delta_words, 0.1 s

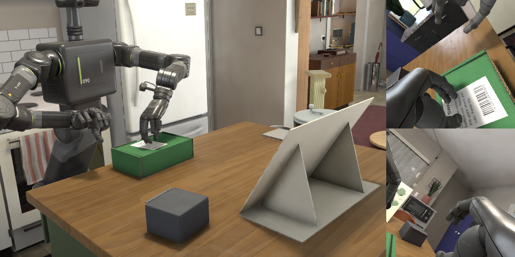R -319 369 1272, 52 47 -71, 28 -88 -38, 55, tips 15 12 124, 24 81 126, 6 82 126, -10 40 66, -21 39 59. L -163 420 1339, 3 100 -6, 51 3 86, 25, tips 15 -27 125, 24 -67 126, 6 -67 125, -10 -40 66, -21 -39 59. Base. Camera 521, -1 28 96, 100 4 0

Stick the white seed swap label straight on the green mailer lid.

R left 1 up 1 away 2 open 1t500500500i500500500r500500499l500500500 L left 14 down 8 away 12 tipaway 0 open 1t500500500i500500500m500500500r500500500l500500500 B500500500
